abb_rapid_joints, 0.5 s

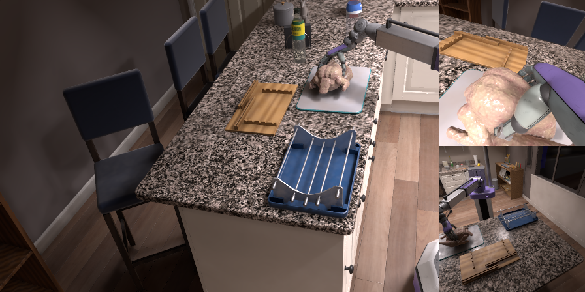R joints 19 91 254 40 -71 -28, 835 -121 104, -9 44 -89, 98 19 0, 93, tips 12 -3 123, 21 110 114, 3 105 123, -12 105 119, -28 101 98. Torso joints 672. Base. Camera 27 1486 1072, 57 -57 -59, -77 -61 -16
MoveAbsJ [19.4,91.2,254.3,40.5,-71.1,-27.7], vmax, fine, tool0;
g_MoveTo 93.1;
Set_thumb [11.8,-2.9,123.0];
Set_index [20.7,109.7,113.8];
Set_middle [3.2,105.0,123.0];
Set_ring [-11.8,104.7,119.4];
Set_little [-28.1,101.4,98.5];
Set_torso [672.4];
Set_base [0.0,0.0,0.0];

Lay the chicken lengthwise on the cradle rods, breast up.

MoveAbsJ [21.8,91.0,271.9,46.7,-75.1,-26.6], vmax, fine, tool0;
g_MoveTo 80.1;
Set_thumb [17.7,35.0,119.9];
Set_index [21.4,93.4,117.9];
Set_middle [4.2,84.0,124.0];
Set_ring [-13.8,98.7,121.6];
Set_little [-28.0,101.5,98.8];
Set_base [0.1,0.0,0.0];
